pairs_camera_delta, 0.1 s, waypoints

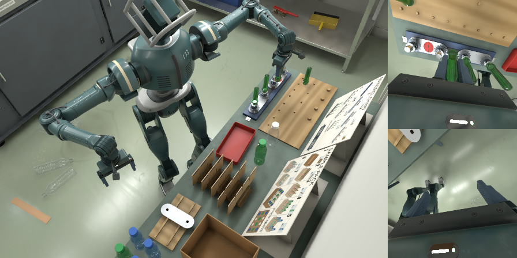R -293 184 1323, 6 60 80, -83 47 -29, 110. L 422 -281 1645, 5 59 81, -59 67 -45, 24. Base. Camera 1350, -6 -60 -80

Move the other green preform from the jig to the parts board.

R: position x=+0 y=+0 z=+1 | L: position x=+2 y=+27 z=-13 rotation rx=-0.2 ry=+0.1 rz=-0.1 grip=-4 | base forward=+0 left=+0 turn_left=+0.0
